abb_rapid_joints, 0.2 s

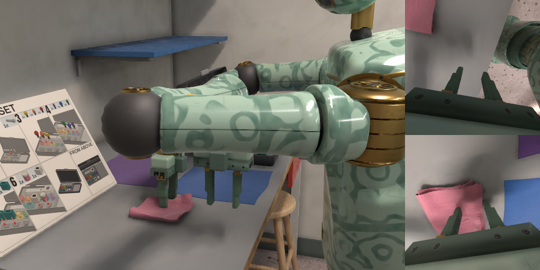R joints 98 23 -100 88 -119 88 -140, 541 -77 15, 0 7 -100, 0 -100 -7, 49. L joints 106 27 -94 131 122 -105 47, 355 73 101, 0 1 -100, -100 0 0, 42. Torso joints 222. Base. Camera 134 863 469, 30 -91 -27, -95 -31 -1
T_ROB_R: MoveAbsJ [98.0,23.0,-100.1,88.2,-118.8,87.7,-139.6], vmax, fine, tool0;
T_ROB_R: g_MoveTo 48.9;
T_ROB_L: MoveAbsJ [105.6,27.2,-94.1,130.9,122.3,-104.9,46.6], vmax, fine, tool0;
T_ROB_L: g_MoveTo 41.7;
Set_torso [221.8];
Set_base [0.0,0.0,0.0];

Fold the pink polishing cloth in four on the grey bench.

T_ROB_R: MoveAbsJ [97.6,22.6,-99.8,87.8,-118.7,87.3,-139.5], vmax, fine, tool0;
T_ROB_R: g_MoveTo 42.7;
T_ROB_L: MoveAbsJ [105.7,27.1,-94.1,130.9,122.3,-104.9,46.6], vmax, fine, tool0;
Set_base [0.1,0.2,0.0];
